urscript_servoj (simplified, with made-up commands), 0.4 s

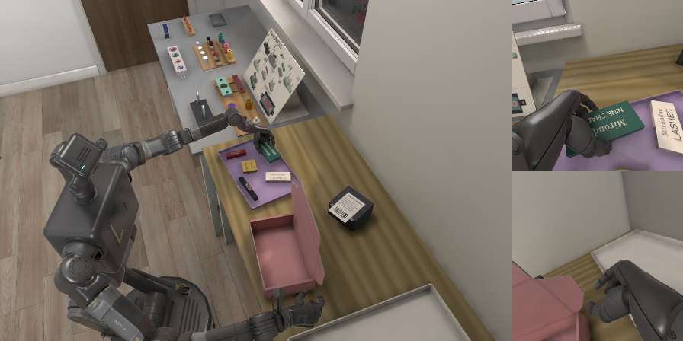R joints 58 29 -35 63 71 -45 42, 703 -172 1085, 22 81 -55, 97 -26 0, 14, tips 15 26 124, 15 67 125, 7 43 74, -10 40 66, -22 39 59. L joints 21 52 8 65 60 -58 18, 517 597 949, 27 -38 -88, -81 -59 0, 39, tips 15 -9 125, 15 -84 126, 6 -44 65, -9 -41 58, -21 -41 53. Torso joints 374. Base. Camera 590 -699 2304, -6 65 -76, 100 7 -2
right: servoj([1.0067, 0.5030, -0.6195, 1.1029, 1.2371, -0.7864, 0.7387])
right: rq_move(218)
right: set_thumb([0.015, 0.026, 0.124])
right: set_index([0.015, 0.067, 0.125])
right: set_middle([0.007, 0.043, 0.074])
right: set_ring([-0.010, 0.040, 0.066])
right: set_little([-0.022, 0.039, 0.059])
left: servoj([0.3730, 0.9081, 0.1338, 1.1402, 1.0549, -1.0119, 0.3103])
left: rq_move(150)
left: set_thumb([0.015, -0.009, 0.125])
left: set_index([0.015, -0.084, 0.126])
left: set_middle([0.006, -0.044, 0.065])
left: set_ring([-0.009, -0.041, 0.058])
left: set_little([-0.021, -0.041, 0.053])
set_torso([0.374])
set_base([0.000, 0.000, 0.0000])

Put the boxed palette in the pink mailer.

right: set_index([0.015, 0.068, 0.125])
right: set_little([-0.021, 0.039, 0.059])
left: servoj([0.3811, 0.9241, 0.1375, 1.1606, 1.0565, -1.0382, 0.3294])
left: rq_move(190)
left: set_thumb([0.017, -0.025, 0.123])
left: set_index([0.016, -0.070, 0.124])
left: set_middle([0.007, -0.045, 0.063])
left: set_ring([-0.010, -0.042, 0.056])
left: set_little([-0.021, -0.042, 0.051])
set_base([0.000, 0.000, 0.0001])
